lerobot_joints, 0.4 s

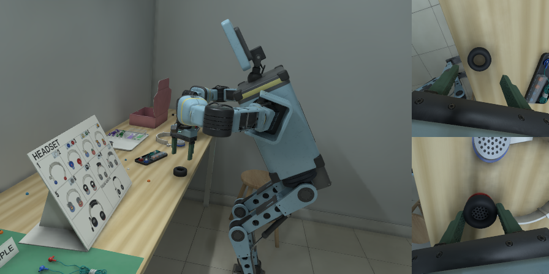R joints 108 41 -81 112 81 -93 142, 475 -170 45, 0 1 -100, 95 30 1, 59. L joints 135 67 -105 131 -87 85 125, 394 288 90, 0 0 -100, 89 -46 0, 80. Torso joints 345. Base. Camera 125 1550 586, 13 -94 -30, -98 -17 10
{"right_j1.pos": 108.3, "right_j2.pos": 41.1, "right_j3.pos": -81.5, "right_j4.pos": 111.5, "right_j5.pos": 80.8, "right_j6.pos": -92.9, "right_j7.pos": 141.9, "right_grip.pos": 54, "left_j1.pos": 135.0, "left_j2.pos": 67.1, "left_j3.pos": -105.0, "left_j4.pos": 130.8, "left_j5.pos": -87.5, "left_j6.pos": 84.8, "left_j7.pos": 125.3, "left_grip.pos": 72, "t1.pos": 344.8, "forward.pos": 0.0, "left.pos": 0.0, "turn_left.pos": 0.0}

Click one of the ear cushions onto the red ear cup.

{"right_j1.pos": 107.9, "right_j2.pos": 41.1, "right_j3.pos": -81.7, "right_j4.pos": 111.5, "right_j5.pos": 80.3, "right_j6.pos": -92.5, "right_j7.pos": 141.8, "right_grip.pos": 45, "left_j1.pos": 135.0, "left_j2.pos": 67.1, "left_j3.pos": -105.0, "left_j4.pos": 130.8, "left_j5.pos": -87.5, "left_j6.pos": 84.8, "left_j7.pos": 125.3, "left_grip.pos": 72, "t1.pos": 344.8, "forward.pos": 0.0, "left.pos": 0.0, "turn_left.pos": 0.0}
